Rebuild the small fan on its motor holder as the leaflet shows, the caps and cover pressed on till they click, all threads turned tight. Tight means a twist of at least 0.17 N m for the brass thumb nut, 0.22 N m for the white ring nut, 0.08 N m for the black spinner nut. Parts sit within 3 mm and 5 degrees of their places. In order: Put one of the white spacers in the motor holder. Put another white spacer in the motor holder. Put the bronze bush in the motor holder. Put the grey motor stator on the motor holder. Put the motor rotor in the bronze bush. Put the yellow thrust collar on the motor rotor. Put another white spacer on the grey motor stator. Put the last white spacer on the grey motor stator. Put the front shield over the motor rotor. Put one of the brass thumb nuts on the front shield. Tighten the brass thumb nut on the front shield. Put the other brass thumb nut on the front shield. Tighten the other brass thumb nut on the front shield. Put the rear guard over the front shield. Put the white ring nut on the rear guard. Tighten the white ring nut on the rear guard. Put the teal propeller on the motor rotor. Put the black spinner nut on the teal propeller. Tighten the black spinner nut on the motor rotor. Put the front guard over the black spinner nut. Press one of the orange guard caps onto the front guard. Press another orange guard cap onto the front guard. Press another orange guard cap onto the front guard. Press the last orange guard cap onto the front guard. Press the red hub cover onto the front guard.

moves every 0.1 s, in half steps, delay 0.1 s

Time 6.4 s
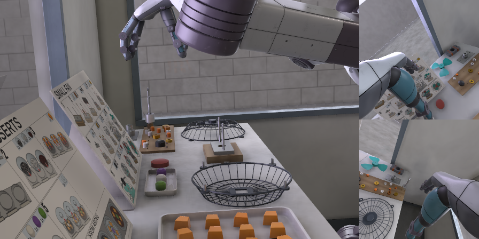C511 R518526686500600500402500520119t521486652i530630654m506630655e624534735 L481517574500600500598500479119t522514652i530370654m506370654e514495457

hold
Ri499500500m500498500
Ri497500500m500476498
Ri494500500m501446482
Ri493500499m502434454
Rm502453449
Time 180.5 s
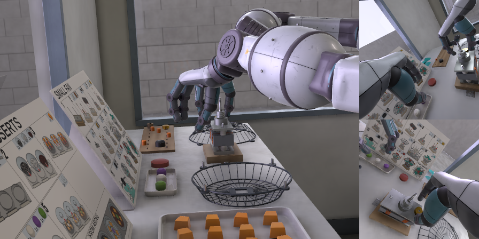C511 R523564590500600500400500496021t520529653i523585655m509555593e588507701 L503558541476594524566534433040t522472653i530412654m506412654e589528410

R546502518t503503500e531502527
R531498551t499500500e552502542
R510498559
R484502537
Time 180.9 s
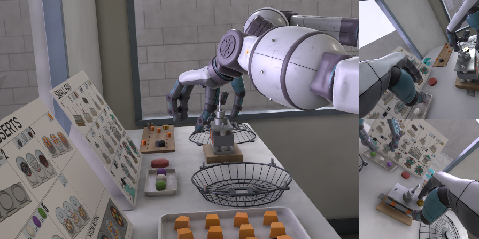C511 R529564596499600501400499496023t522531653i523594656m509555593e596508707 L503558540476594524566534433040t522472653i530412654m506412654e590529410

R468502503i500489499
R472500478
R486500476i500499500
R500500486i500501500
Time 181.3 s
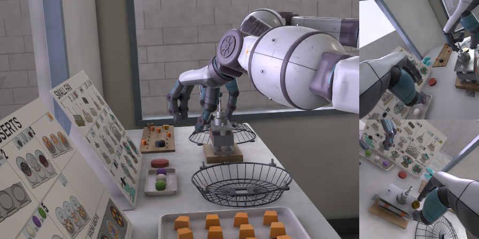C511 R524565595500600500400500497018t522531653i523583655m509555593e593508705 L503558540476594524566534433040t522472653i530412654m506412654e589529410

R502500498i500502500
hold
hold
hold
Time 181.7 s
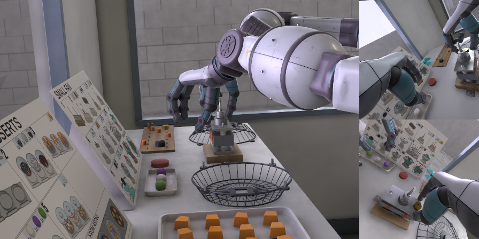C511 R524565595500600500400500497019t522531653i523585655m509555593e593508704 L503558541476594524566534433040t522472653i530412654m506412654e589529410

R500490498500488500500
R502482498500474500500e518492513
R504480497498462500500e527490518
R504488497498456500500
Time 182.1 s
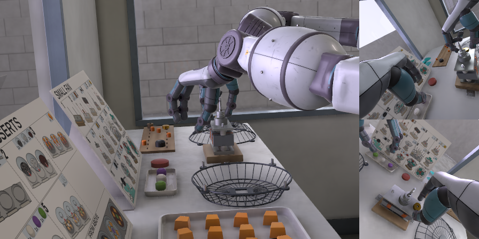C511 R525562594500600501402500482019t522531653i523585655m509555593e595507706 L503558541476594524566534433040t522472653i530412654m506412654e589529410

R502492498498458500500
R502496498500468498500
R502496498500482498500
R500498498
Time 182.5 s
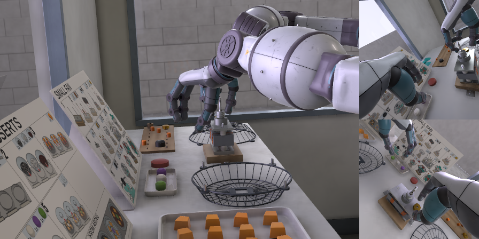C511 R525561593500600501408501460019t522531653i523585655m509555593e599508709 L503558541476594524566534433040t522472653i530412654m506412654e589529410

hold
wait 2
R500496500
R500492500
hold
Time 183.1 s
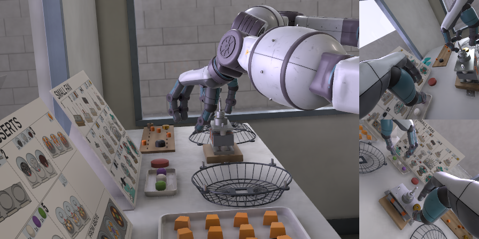C511 R525560593500600500408501460019t522531653i523585655m509555593e599508709 L503558541476594524566534433040t522472653i530412654m506412654e589529410

R500498500502500500500
hold
hold
hold
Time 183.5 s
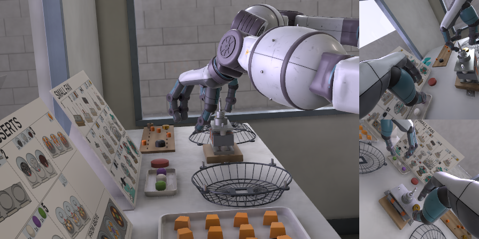C511 R525560593500600501408501460019t522531653i523585655m509555593e598507709 L503558541476594524566534433040t522472653i530412654m506412654e589529410

Rt499495501i500507501m499500505
Rt499482502i500518502m499503523
Rt500467501i501534500m497528550
Rt500463498i506534498m496566553
Rt501473497i507521498m499563534
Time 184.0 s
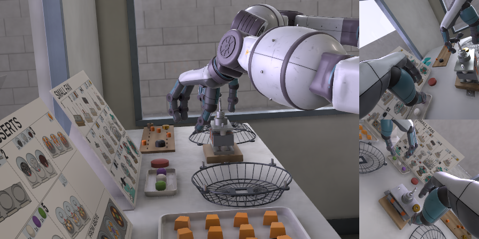C511 R525560593501600501408501460064t521506655i523612656m506568634e598507709 L503558541476594524566534433040t522472653i530412654m506412654e589529410

Ri505511498m501544510
Rm501520500
hold
Rt500499500
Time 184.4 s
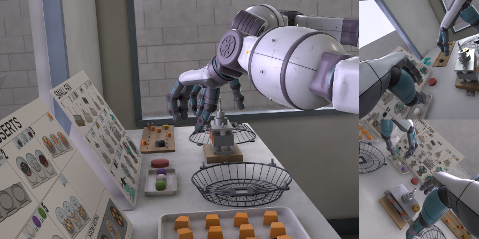C511 R525560593501600501408501460119t522487652i529628654m506626655e598507709 L503558541476594524566534433040t522472653i530412654m506412654e589529410

Rt500507501i500496501m500495500
Rt500511501i500493500m500491500
Rt500513501i500491500m500488500
Rt500510501i501492499m500489500
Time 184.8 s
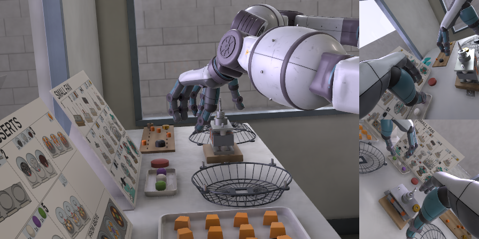C511 R525560593501600501408501460112t522491653i529623656m506625654e598507709 L503558541476594524566534433040t522472653i530412654m506412654e589529410

Ri501493499m500489500
Ri500491500m500489500
Rt499501498i500490500m500489500
Rt499505499i500490500m500489500
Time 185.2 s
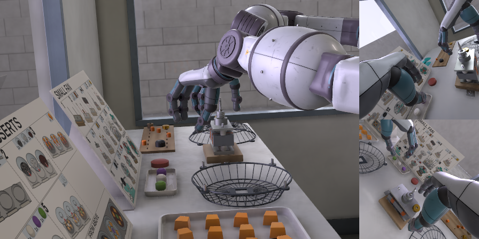C511 R525560593501600501408501460089t522502654i530612654m506610654e598507709 L503558541476594524566534433040t522472653i530412654m506412654e589529410

Rt500508499i500490500m500489500
Rt500510500i500489500m500489500
Rt500510500i500489500m500489500
Rt500511500i500489500m500489500
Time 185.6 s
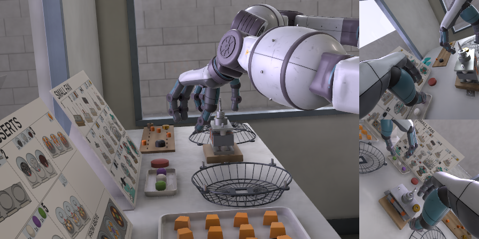C511 R525560593501600501408501460067t521510653i530599655m506596655e598507709 L503558541476594524566534433040t522472653i530412654m506412654e589529410

Rt500511500i500489500m500490500
Rt500510500i500495500m500495500
Rt500510500i500495500m500496500
Rt500510500i500496500
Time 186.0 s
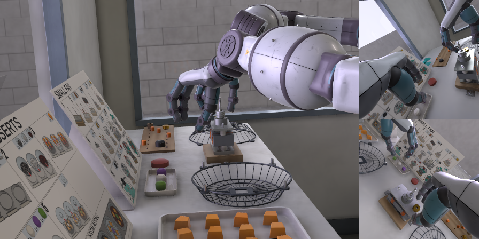C511 R525560593501600501408501460040t521525653i530586655m506584655e598507709 L503558541476594524566534433040t522472653i530412654m506412654e589529410

Rt500502499m500497499
Rt500499500i500499500m499500500
Rt500502500
Rt500503500i500498500m500499500
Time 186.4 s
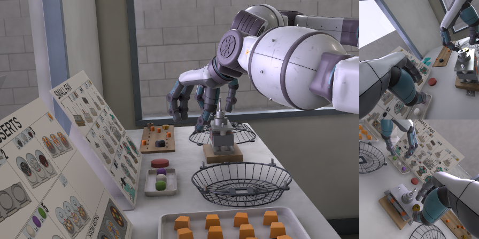C511 R525560593501600501408501460033t521529653i530582655m506582654e598507709 L503558541476594524566534433040t522472653i530412654m506412654e589529410

Rt501508499i500495499m501498500
Rt500502500i500501500m501500500
Ri500502500m500501500
hold
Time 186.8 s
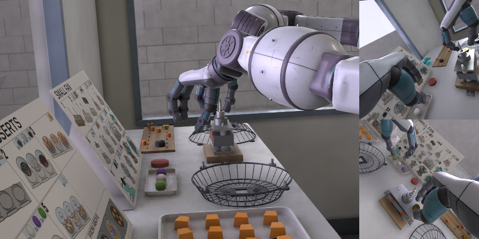C511 R525560593501600501408501460027t522534653i530582654m506581654e598507709 L503558541476594524566534433040t522472653i530412654m506412654e589529410

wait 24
R500504500
R500516500
R500526500498500500500
R500530500
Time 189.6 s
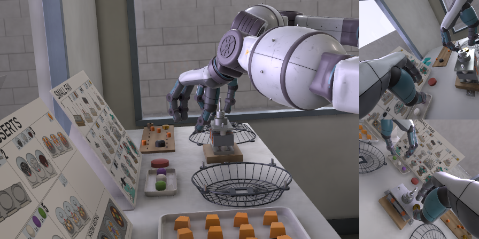C511 R525561593500600501408501460028t522534653i530582654m506582654e598508709 L503558540476594524566534433040t522472653i530412654m506412654e589529410

R500522502
hold
hold
Rt500501500i500499500m500499500
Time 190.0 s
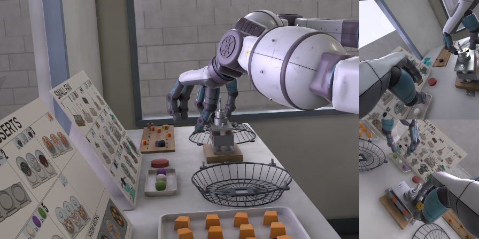C511 R525565593500600500408500460028t522534653i530582654m506582654e599510709 L503558540476594524566534433040t522472653i530412654m506412654e589529410

Rt500505500i500496500m500495500
hold
Rt500504500i500496500m500495500
Rt500504500i500496500m500495500
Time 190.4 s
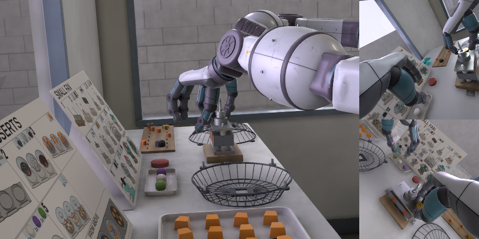C511 R525565593500600500408500460020t522537653i530579654m506577654e599510709 L503558541476594524566534433040t522472653i530412654m506412654e589529410

Rt499504500i500496500m500495500
Rt499502500i500495500m500501500
Ri500499500m500499500
Rt501512497i500494498m500495498
Rt502523492i500487495m500490496
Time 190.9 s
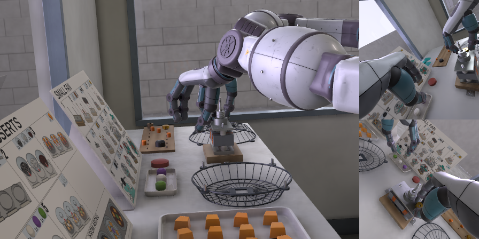C511 R525565593500600500408500460017t522538654i530576655m506576655e599510709 L503558540476594524566534433040t522472653i530412654m506412654e589529410

R500504500t503531488i499482493m501488495
hold
hold
R498502500500520500500m501488495e491492493
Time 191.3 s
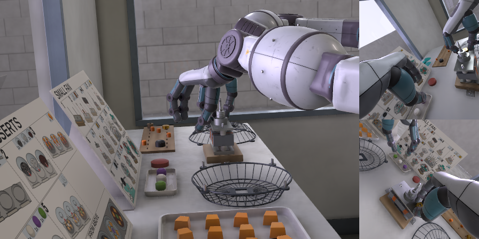C511 R525565593500600500408501460013t522541653i530574654m506575655e599510709 L503558541476594524566534433040t522472653i530412654m506412654e589529410

R496502501500542500500
R496502501500562502500
R496502501500572502500e448490458
R496502503502578500500
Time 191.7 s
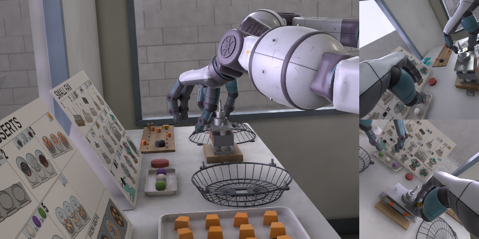C511 R525565593500600499400500495013t520541653i530573654m506575655e593509704 L503558540476594524566534433040t522472653i530412654m506412654e589529410

R497502505502580500500e436482444
R497502505502570500500
R499502506502558502500t506529489
R499502506504534499500
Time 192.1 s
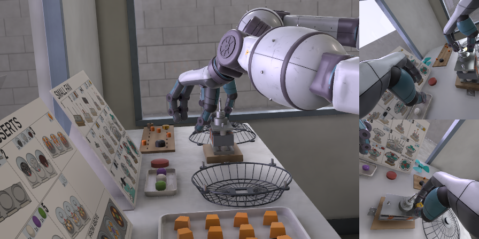C511 R524565593500600499409500541013t518540653i530572653m506576655e582507694 L503558540476594524566534433040t522472653i530412654m506412654e589529410

R501502508504516499500
hold
Ri499488495m500486494
hold
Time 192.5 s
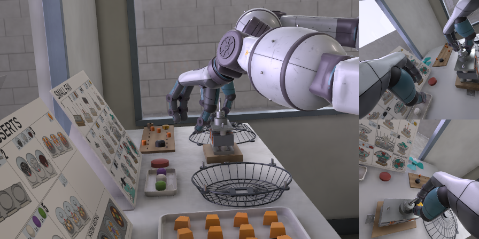C511 R524565593500600500411500546010t524543652i530570653m505575655e579507692 L503558540476594525566534433040t522472653i530412654m506412654e589529410

Rt500514496i500494498m500493498
Rt500499500i500499500m501500500
Ri500501500m501501500
hold
Rt499500500i499500500m500501500
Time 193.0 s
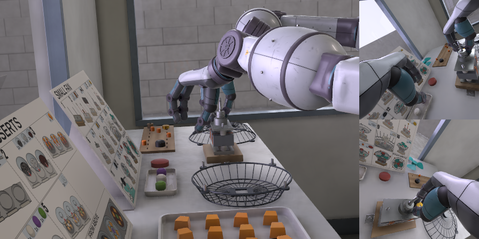C511 R524565593500600500412499547015t526540653i531574654m506576655e580507692 L503558540476594525566534433040t522472653i530412654m506412654e589529410

Rt498500500i499499499m500502500
Rt497497499i499502499m500505500
R502502502t495495499i500506499m500505499
Rt493494500i500507500m500504500
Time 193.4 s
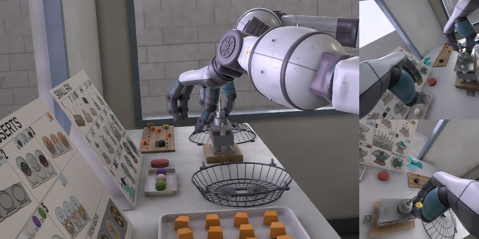C511 R524565594500600500412500547022t525537652i530577653m506581654e580507692 L503558541476594524566534433040t522472653i530412654m506412654e589529410

Rt494495500i500507501
Rt496496500i500502501
hold
Rt499498501
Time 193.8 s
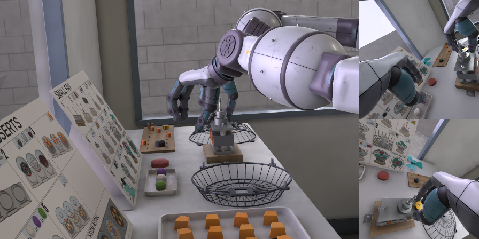C511 R524565594500600501412500547030t519532652i530583654m506583655e580507692 L503558541476594524566534433040t522472653i530412654m506412654e589529410

Rt502503500m500498499
Rt503510499i500496499m500497499
R500502500500498500500t503515497i500492498m500495498
R500502500500484500500t502511498i500494498m500497499
R500500500500470500500t501495501i500504501m500503501
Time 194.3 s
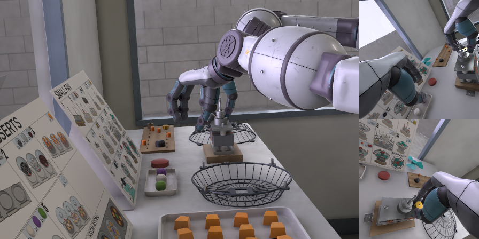C511 R525565594500600501411500546019t521539652i530578653m506579653e580507692 L503558540476594524566534433040t522472653i530412654m506412654e589529410

R498500500500456500500t501493502i500505502e537502538
R498502500498448500500t500492502i500505502
R500502500498442500500
R502504500498440500500t499496500e553510546
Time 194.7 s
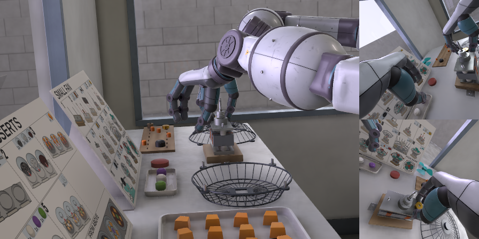C511 R524565594500600501401500512030t522532654i530583655m506582654e588508701 L503558541476594524566534433040t522472653i530412654m506412654e589529410

R502504500498442500500t499499500i500501500
R502504500498446498500t500502500
R500504500498454498500t500503500i500499500
R500504500498466498500i500499499
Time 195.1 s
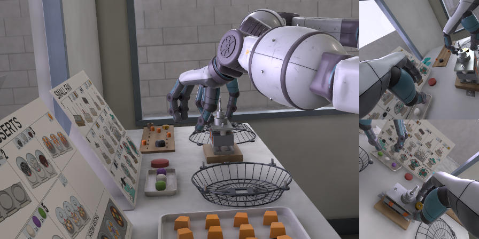C511 R525565593500600501402500479031t521532654i530584655m506582654e595509706 L503558541476594524566534433040t522472653i530412654m506412654e589529410

R500504500500482498500
Ri501499499
R500502500500498500500
R500502500t500500499i501499500e502494500
